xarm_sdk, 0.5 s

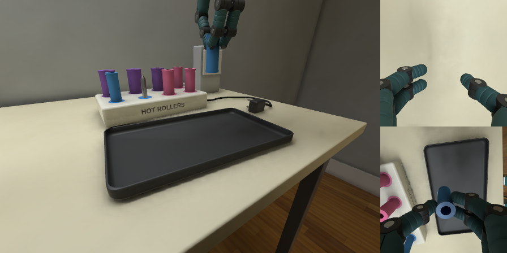R 424 -262 968, -2 0 -100, -98 18 2, 17, tips 0 -17 146, 12 17 146, -12 17 147. L 454 269 950, 0 -2 -100, 100 0 0, 46, tips 0 32 146, 12 -31 147, -12 -31 147. Base. Head -33 24. Camera 173 -50 943, 77 -50 -41, -55 -84 0
right.set_servo_cartesian([424.2, -261.6, 967.7, 179.0, -0.4, -100.3])
right.set_gripper_position(113)
right.move_thumb(0.0, -16.9, 145.6)
right.move_index(11.5, 16.9, 146.4)
right.move_middle(-11.5, 17.2, 147.3)
left.set_servo_cartesian([454.3, 268.5, 949.9, 180.0, 1.1, 89.7])
left.set_gripper_position(309)
left.move_thumb(0.0, 32.1, 145.7)
left.move_index(11.5, -30.6, 146.7)
left.move_middle(-11.5, -31.0, 146.7)
base.move(0.0, 0.0, 0.0)
head.move(-33.0, 23.9)

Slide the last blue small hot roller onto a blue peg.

right.set_servo_cartesian([501.0, -215.9, 977.9, 179.4, -0.6, -100.2])
right.set_gripper_position(11)
right.move_thumb(0.0, -10.7, 143.4)
right.move_index(11.5, 12.8, 145.2)
right.move_middle(-11.5, 10.2, 145.2)
left.set_servo_cartesian([454.3, 268.6, 949.9, 180.0, 1.1, 89.7])
left.move_thumb(0.0, 32.0, 145.8)
left.move_index(11.5, -30.9, 146.8)
left.move_middle(-11.5, -31.4, 146.8)
